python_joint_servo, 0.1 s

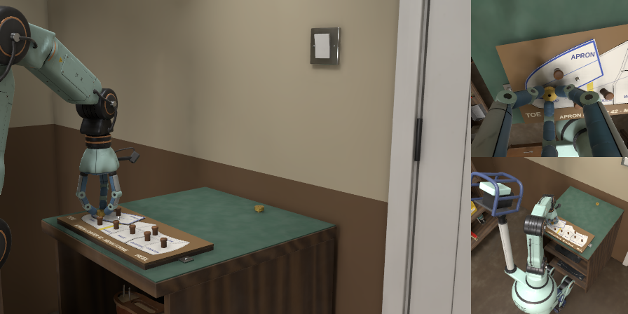R joints -25 -9 118 -7 58 158, 331 135 39, 0 0 -100, -64 -77 0, 21, tips 0 -18 146, 16 10 146, -17 9 147. Torso joints 51. Base. Camera -320 -1043 414, 67 72 -19, 73 -68 0
arm.servo_j([-0.436, -0.157, 2.065, -0.118, 1.015, 2.752])
arm.gripper.move(0.021)
arm.move_thumb(0.000, -0.018, 0.146)
arm.move_index(0.016, 0.010, 0.146)
arm.move_middle(-0.017, 0.009, 0.147)
torso.move(0.051)
base.move(0.000, 0.000, 0.000)

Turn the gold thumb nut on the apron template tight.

arm.servo_j([-0.441, -0.159, 2.058, -0.127, 1.026, 2.263])
arm.gripper.move(0.027)
arm.move_thumb(0.000, -0.022, 0.146)
arm.move_index(0.019, 0.011, 0.146)
arm.move_middle(-0.019, 0.011, 0.147)
